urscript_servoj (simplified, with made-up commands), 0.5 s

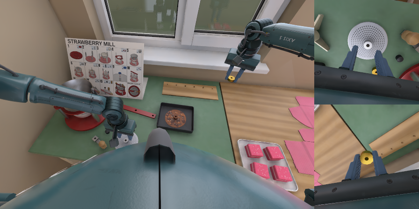R joints 91 40 -106 62 -82 78 -130, 579 -330 203, -1 -1 -100, 48 88 -1, 27. L joints 82 35 -123 110 68 -59 71, 357 145 57, 0 0 -100, 21 98 0, 40. Torso joints 482. Base. Head 1 53. Camera 104 1 622, 61 1 -79, 1 -100 0
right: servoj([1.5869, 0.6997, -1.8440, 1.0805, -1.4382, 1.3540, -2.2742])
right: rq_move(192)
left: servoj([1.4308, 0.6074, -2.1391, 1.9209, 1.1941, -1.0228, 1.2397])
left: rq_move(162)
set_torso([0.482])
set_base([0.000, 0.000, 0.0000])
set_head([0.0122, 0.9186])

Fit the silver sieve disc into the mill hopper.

right: rq_move(207)
left: servoj([1.3728, 0.5812, -2.1782, 1.8580, 1.1419, -0.9620, 1.2510])
set_base([0.000, 0.000, 0.0002])
set_head([0.0123, 0.9173])
